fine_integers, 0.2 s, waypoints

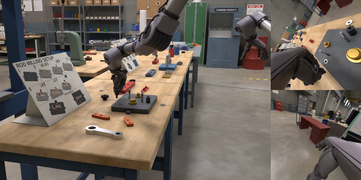R 419 -300 241, 34 -7 -94, -2 -100 7, 96, tips 15 -12 123, 26 105 124, 5 106 125, -16 106 122, -40 102 103. L 527 434 80, 22 22 -95, -70 72 0, 14, tips 15 -32 124, 22 -62 125, 5 -59 125, -11 -40 59, -27 -37 54. Base. Camera -838 726 440, 93 -27 -25, -28 -96 0
41904,-29969,24071,30296,-57,5235,9600,1506,-1210,12305,2593,10549,12442,500,10639,12530,-1611,10625,12172,-3973,10206,10316,52666,43351,7972,-10707,26313,1753,1359,1515,-3151,12392,2175,-6160,12496,500,-5860,12509,-1145,-4007,5934,-2712,-3747,5403,0,0,0

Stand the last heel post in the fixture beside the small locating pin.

41945,-29972,24103,30289,-57,5242,9600,1499,-1201,12307,2592,10539,12445,500,10631,12533,-1610,10615,12175,-3972,10200,10320,53262,40710,8638,-10814,26281,1758,0,1695,-5106,11694,2076,-5171,12166,500,-4928,12086,-1142,-4056,5765,-2710,-3798,5297,15,0,-1
